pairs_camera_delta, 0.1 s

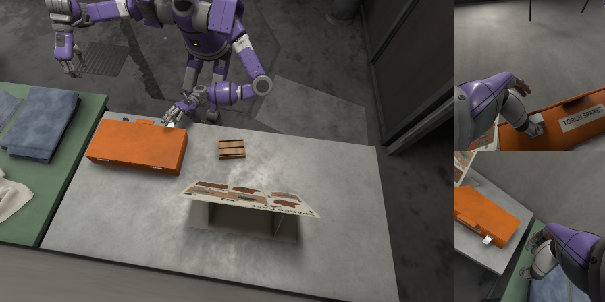R -591 -330 958, 0 46 89, -15 87 -46, 40, tips 15 19 125, 24 75 126, 6 74 125, -10 41 66. L -250 -119 1028, -55 83 0, 6 4 100, 76, tips 15 -2 125, 24 -93 125, 7 -93 126, -10 -40 66. Base. Camera 955, 1 -46 -89

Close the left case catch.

R: position x=+0 y=+0 z=+0 grip=+1 thumb thumb_x=+0 thumb_y=+0 thumb_z=+0 index index_x=+0 index_y=+0 index_z=+0 middle middle_x=+0 middle_y=+0 middle_z=+0 ring ring_x=+0 ring_y=+0 ring_z=+0 | L: position x=+0 y=-2 z=-6 grip=-1 thumb thumb_x=-1 thumb_y=+0 thumb_z=+0 index index_x=+0 index_y=-1 index_z=+0 middle middle_x=+0 middle_y=+0 middle_z=+0 ring ring_x=+0 ring_y=-1 ring_z=+0
